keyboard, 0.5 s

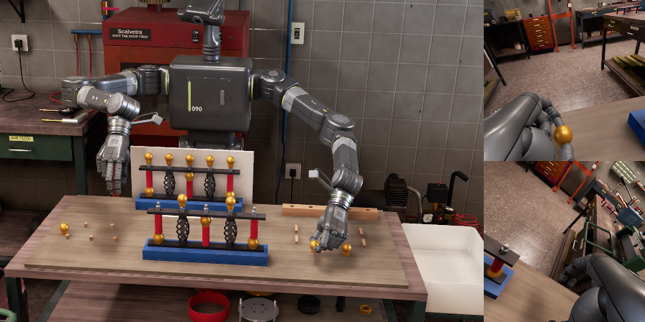R -321 679 1587, 0 100 -6, -13 -6 -99, 56, tips 15 11 125, 24 82 126, 6 82 126, -10 40 66, -22 39 59. L 214 822 1500, -49 86 -13, -8 10 99, 11, tips 18 -28 107, 18 -64 108, 6 -45 63, -10 -43 56, -22 -42 51. Base. Camera 1755, 1 35 94, 100 -3 0

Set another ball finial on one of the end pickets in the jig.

L> a8 f15 w17 q1 j3 x11
